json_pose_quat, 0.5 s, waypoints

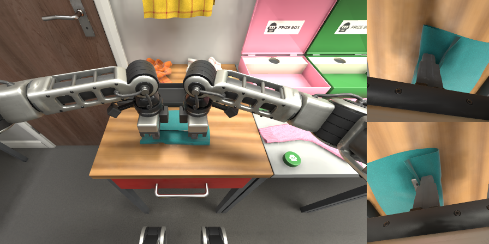R 393 -34 828, 0 0 -100, -100 -1 0, 0. L 393 85 829, -1 0 -100, 100 0 -1, 0. Base. Head 0 52. Camera 115 0 1248, 62 0 -79, 0 -100 0
{"right": {"position": [0.393, -0.034, 0.828], "rotation": [0.000, 0.709, -0.705, 0.000], "gripper": 0.000}, "left": {"position": [0.393, 0.085, 0.829], "rotation": [0.001, -0.707, -0.707, 0.003], "gripper": 0.000}, "base": [0.000, 0.000, 0.000], "head": [0.000, 0.908]}

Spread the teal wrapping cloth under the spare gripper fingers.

{"right": {"position": [0.416, -0.035, 0.828], "rotation": [0.000, 0.709, -0.705, 0.001]}, "left": {"position": [0.415, 0.085, 0.828], "rotation": [0.002, -0.707, -0.707, 0.004]}}
